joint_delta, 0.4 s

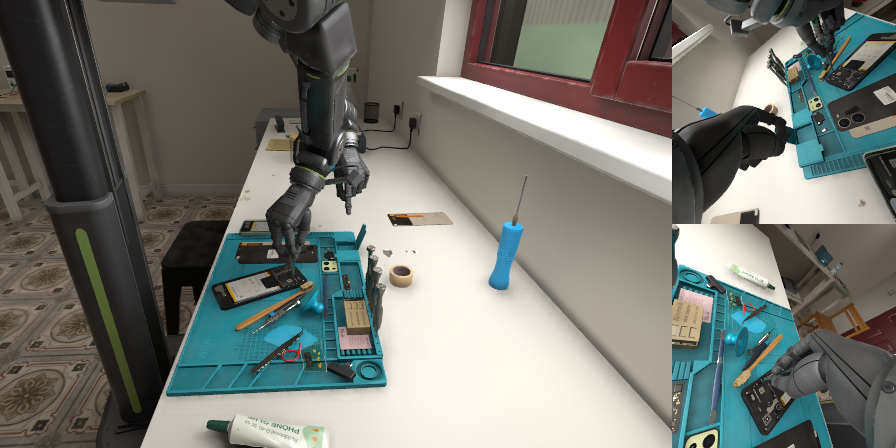R joints 59 39 -125 90 -104 72 24, 277 -288 829, -1 2 -100, -78 -63 0, 1, tips 14 32 104, 20 44 105, 4 47 105, -8 35 51, -18 34 46. L joints 58 -2 -120 53 113 -18 -44, 421 -119 842, -6 0 -100, -13 99 1, 0, tips 28 -65 79, 24 -89 104, 5 -33 54, -8 -32 49, -18 -31 46. Torso joints 924. Base. Camera 189 -866 1180, 24 86 -45, 96 -26 2

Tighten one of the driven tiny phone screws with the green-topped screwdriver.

R499500500499500499499499t499504499i499499499m501497498r500500500l501500499 Lt500500500i500497498m500500500r500500500l500500500 B500500500
